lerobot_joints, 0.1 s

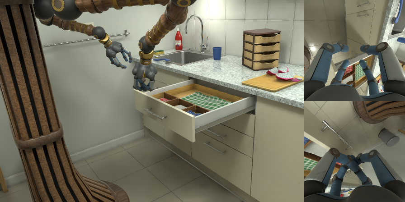R joints 50 94 -128 134 62 -40 -8, 448 -112 957, 3 35 -94, -17 93 34, 0, tips 0 2 134, -1 2 153, -14 1 152, 3 -12 154. L joints 82 84 -117 136 31 -61 -63, 580 358 1019, 57 0 -82, 58 71 40, 57, tips 0 39 179, 38 0 179, 0 -39 179, -38 0 179. Torso joints 455. Base. Camera -214 -1323 1413, 47 81 -35, 84 -53 -8
{"right_j1.pos": 49.7, "right_j2.pos": 94.3, "right_j3.pos": -127.8, "right_j4.pos": 134.0, "right_j5.pos": 62.2, "right_j6.pos": -40.2, "right_j7.pos": -8.4, "right_grip.pos": 0, "right_thumb_x.pos": 0.0, "right_thumb_y.pos": 2.3, "right_thumb_z.pos": 134.3, "right_index_x.pos": -1.5, "right_index_y.pos": 2.2, "right_index_z.pos": 152.8, "right_middle_x.pos": -13.6, "right_middle_y.pos": 1.0, "right_middle_z.pos": 152.1, "right_ring_x.pos": 3.1, "right_ring_y.pos": -12.5, "right_ring_z.pos": 154.4, "left_j1.pos": 82.3, "left_j2.pos": 84.2, "left_j3.pos": -117.4, "left_j4.pos": 136.5, "left_j5.pos": 31.2, "left_j6.pos": -60.9, "left_j7.pos": -63.0, "left_grip.pos": 29, "left_thumb_x.pos": 0.0, "left_thumb_y.pos": 38.5, "left_thumb_z.pos": 178.6, "left_index_x.pos": 38.1, "left_index_y.pos": 0.1, "left_index_z.pos": 178.8, "left_middle_x.pos": 0.0, "left_middle_y.pos": -38.5, "left_middle_z.pos": 178.7, "left_ring_x.pos": -37.8, "left_ring_y.pos": 0.2, "left_ring_z.pos": 179.0, "t1.pos": 455.2, "forward.pos": 0.0, "left.pos": 0.0, "turn_left.pos": 0.0}

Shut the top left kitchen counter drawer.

{"right_j1.pos": 52.8, "right_j2.pos": 89.4, "right_j3.pos": -128.5, "right_j4.pos": 135.9, "right_j5.pos": 51.5, "right_j6.pos": -45.4, "right_j7.pos": 0.0, "right_grip.pos": 5, "right_thumb_x.pos": 0.0, "right_thumb_y.pos": -11.4, "right_thumb_z.pos": 157.2, "right_index_x.pos": 15.2, "right_index_y.pos": -1.5, "right_index_z.pos": 28.8, "right_middle_x.pos": -5.6, "right_middle_y.pos": 17.0, "right_middle_z.pos": 25.1, "right_ring_x.pos": -12.9, "right_ring_y.pos": -5.5, "right_ring_z.pos": 24.4, "left_j1.pos": 82.3, "left_j2.pos": 84.2, "left_j3.pos": -117.4, "left_j4.pos": 136.5, "left_j5.pos": 31.2, "left_j6.pos": -60.9, "left_j7.pos": -63.0, "left_grip.pos": 29, "left_thumb_x.pos": 0.0, "left_thumb_y.pos": 38.6, "left_thumb_z.pos": 178.6, "left_index_x.pos": 37.7, "left_index_y.pos": 0.1, "left_index_z.pos": 178.8, "left_middle_x.pos": 0.0, "left_middle_y.pos": -38.6, "left_middle_z.pos": 178.7, "left_ring_x.pos": -37.8, "left_ring_y.pos": 0.2, "left_ring_z.pos": 178.9, "t1.pos": 455.2, "forward.pos": -0.2, "left.pos": 0.2, "turn_left.pos": 0.0}
